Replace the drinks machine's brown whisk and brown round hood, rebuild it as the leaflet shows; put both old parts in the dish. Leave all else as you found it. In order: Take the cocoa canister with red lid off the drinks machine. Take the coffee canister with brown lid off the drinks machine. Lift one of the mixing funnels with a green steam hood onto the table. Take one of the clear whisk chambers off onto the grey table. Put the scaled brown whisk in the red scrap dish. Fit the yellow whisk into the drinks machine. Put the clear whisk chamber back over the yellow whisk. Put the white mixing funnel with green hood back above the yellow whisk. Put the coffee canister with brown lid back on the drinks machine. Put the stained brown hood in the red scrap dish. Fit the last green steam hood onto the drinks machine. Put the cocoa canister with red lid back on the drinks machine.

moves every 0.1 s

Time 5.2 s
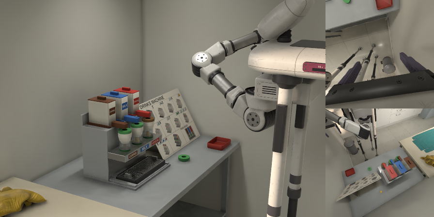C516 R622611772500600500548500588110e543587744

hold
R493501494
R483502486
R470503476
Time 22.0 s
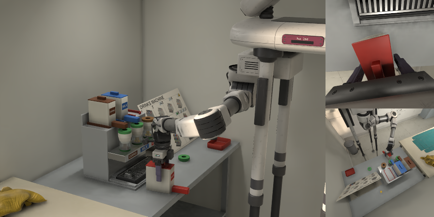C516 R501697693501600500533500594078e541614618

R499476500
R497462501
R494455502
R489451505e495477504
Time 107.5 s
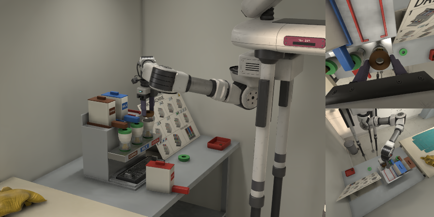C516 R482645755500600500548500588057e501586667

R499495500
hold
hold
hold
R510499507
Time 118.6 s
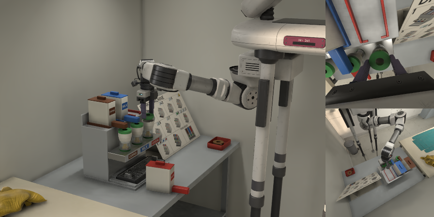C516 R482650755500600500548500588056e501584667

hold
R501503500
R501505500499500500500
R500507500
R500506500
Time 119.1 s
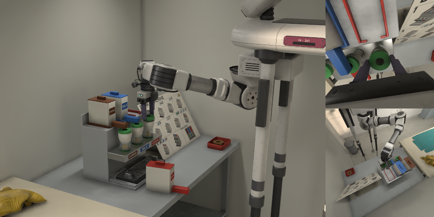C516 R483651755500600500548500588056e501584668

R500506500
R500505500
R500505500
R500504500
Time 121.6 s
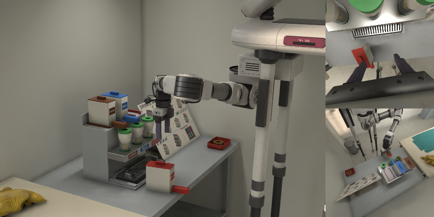C516 R501662717500600500537500593078e523586633

R502527451500495500500
R501529453
R499530456
R498529465
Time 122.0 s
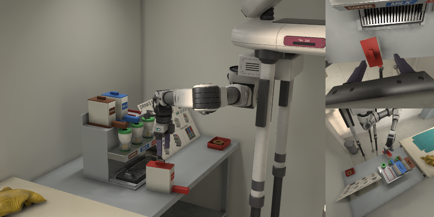C516 R501673698500600500534500594078e538592621

R498525475
R498517487
R499508495
hold
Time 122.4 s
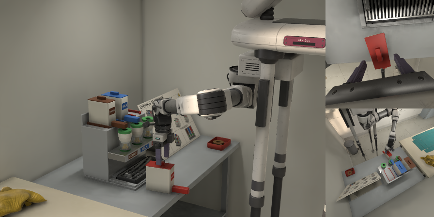C516 R501679693500600500534500594078e542595618

R500500500
hold
R500501500
R500508500
R500517500500499500500
R500524501
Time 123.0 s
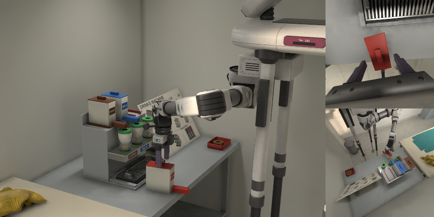C516 R501682693500600500534500594078e541597618

R501526501
R502527501
R501526500
R501523500
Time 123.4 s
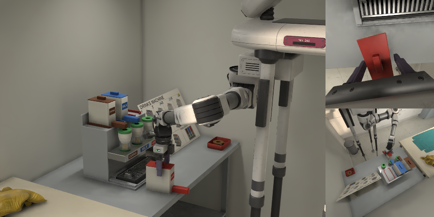C516 R501693694500600500533500594078e539603619

R500518500499499499472
R500510500
R500504500500500500500
R500501500
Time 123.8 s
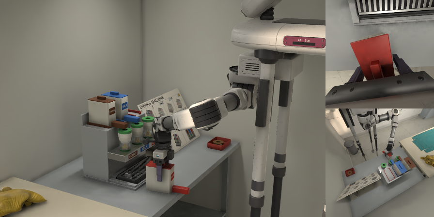C516 R501698693501600500532500595065e538605619

hold
hold
hold
hold
R500489500
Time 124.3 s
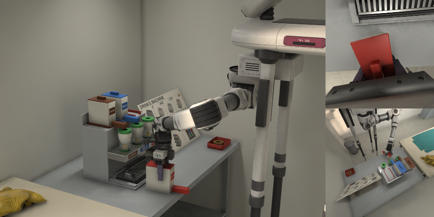C516 R501698694501600500533500595056e538606619

R500477500
R500470500
R500473500
R499483499
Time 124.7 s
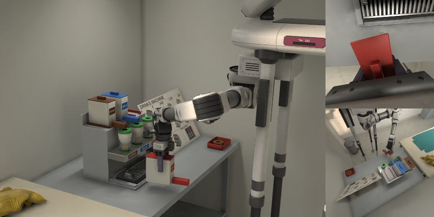C516 R501688694500600500533500595056e539599619

R500493500
R500499500
hold
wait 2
R502489504
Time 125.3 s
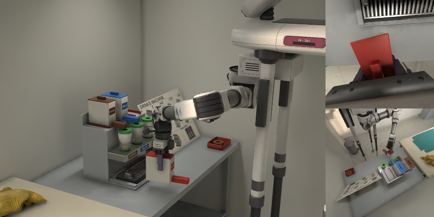C516 R501687694500600500533500595056e540598619

R504478510
R506464516
R506457521e493481508
R507452525
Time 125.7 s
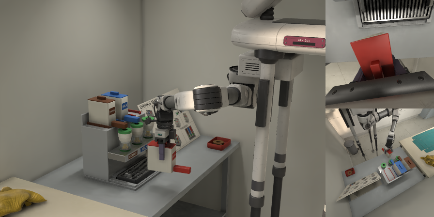C516 R503677698500600500533500594056e538591621

R506452527499501499500
R505452529498502499500
R503453531498503499500
R501455533498503500500
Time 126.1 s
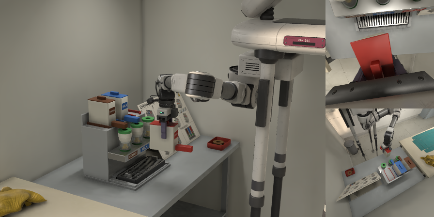C516 R505658709501600498534502594056e532582628

R498457535498503500500e471493528
R494459537497504499500e467497532
R490461538497504499500
R486463539497504499500e470490541
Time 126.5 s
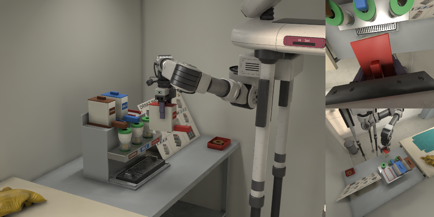C516 R504641723502600494539505592056e520577641

R482466540497504500500e469498543
R477471540497504500500e471499545
R473475540498503500500e477492547
R469479540498503500500
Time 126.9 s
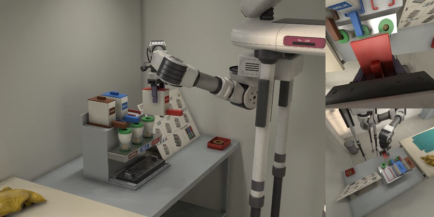C516 R496627739502599490544508589056e508575659

R466483539498503500500
R461489537498502500500
R458494536499501500500
R456500534
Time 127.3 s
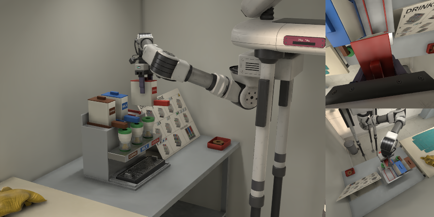C516 R479621756503599487547510587056e501574678

R456505531
R458511526499500501500e495504539
R464516521e497504533
R476518513
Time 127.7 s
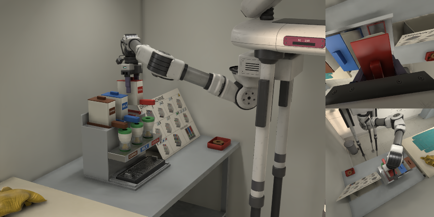C516 R464623766503599487548510587056e498577694

R488518505
R496512500
hold
hold
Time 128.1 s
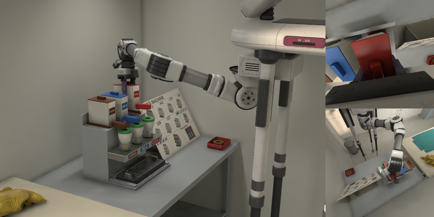C516 R460629769502599487548511587056e497579696

hold
R499503500
R499506501501501500500
R499508501
